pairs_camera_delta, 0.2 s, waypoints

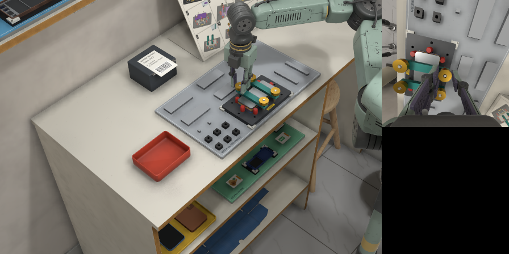R 151 -135 1688, 5 68 73, -85 -36 39, 27. Base. Camera 2080, -5 -68 -73

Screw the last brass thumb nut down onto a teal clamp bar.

position x=+0 y=+1 z=+1 rotation rx=+2.0 ry=+21.2 rz=+22.5 grip=-6 | base forward=+0 left=+0 turn_left=+0.0
